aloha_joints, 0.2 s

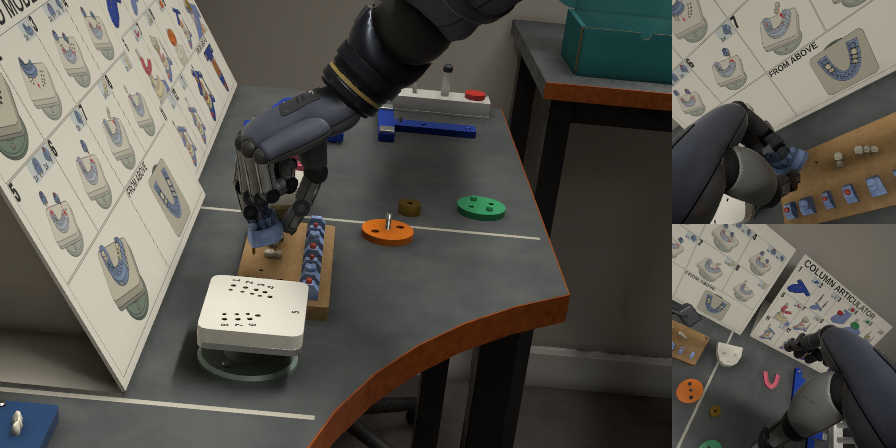R joints 119 11 -79 103 -95 100 -89, 438 49 311, 0 0 -100, 100 0 0, 96, tips 15 -12 123, 21 106 124, 4 106 125, -13 107 122, -28 104 102. L joints -46 135 28 115 61 -47 96, 548 292 72, 0 0 -100, -96 -29 0, 5, tips 15 -33 123, 15 -61 125, 6 -45 63, -10 -42 56, -22 -42 51. Torso joints 639. Camera 361 1225 472, 13 -91 -39, -98 -17 9
[-0.811, 2.356, 0.485, 2.009, 1.071, -0.826, 1.670, 0.05, 0.015, -0.033, 0.123, 0.015, -0.061, 0.125, 0.006, -0.045, 0.063, -0.010, -0.042, 0.056, -0.022, -0.042, 0.051, 2.081, 0.200, -1.386, 1.804, -1.665, 1.754, -1.559, 1.00, 0.015, -0.012, 0.123, 0.021, 0.106, 0.124, 0.004, 0.106, 0.125, -0.013, 0.107, 0.122, -0.028, 0.104, 0.102, 0.639]

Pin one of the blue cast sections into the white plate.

[-0.809, 2.356, 0.485, 2.008, 1.075, -0.827, 1.667, 0.00, 0.016, -0.041, 0.121, 0.017, -0.053, 0.123, 0.006, -0.045, 0.062, -0.011, -0.042, 0.057, -0.021, -0.042, 0.051, 2.081, 0.201, -1.386, 1.805, -1.666, 1.754, -1.559, 1.00, 0.015, -0.012, 0.123, 0.021, 0.106, 0.124, 0.004, 0.106, 0.125, -0.013, 0.107, 0.122, -0.028, 0.104, 0.102, 0.639]
